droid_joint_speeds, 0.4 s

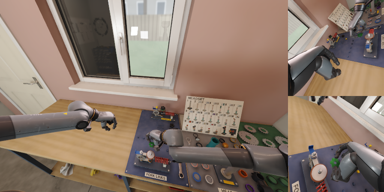R joints 59 54 -92 120 28 -41 71, 458 11 127, -12 13 -98, 81 59 -3, 15, tips 17 24 108, 26 67 109, 6 45 64, -13 42 57. L joints 41 105 -61 135 85 -27 2, 469 267 232, 0 -1 -100, -73 68 -1, 3, tips 17 -32 123, 25 -60 125, 6 -44 75, -13 -40 66. Torso joints 762. Base. Camera 137 13 728, 81 12 -58, 15 -99 0

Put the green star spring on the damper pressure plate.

[-0.09, 0.10, -0.05, 0.30, -0.24, -0.14, 0.13, 1.00, 0.000, 0.000, 0.000, 0.000, 0.000, 0.000, 0.000, 0.000, 0.000, 0.000, 0.000, 0.000, 0.00, -0.01, 0.00, -0.01, 0.01, 0.00, -0.01, 0.96, 0.000, 0.000, 0.000, 0.000, 0.000, 0.000, 0.000, 0.000, 0.000, 0.000, 0.000, 0.000, -0.001, 0.000, 0.000, 0.000]
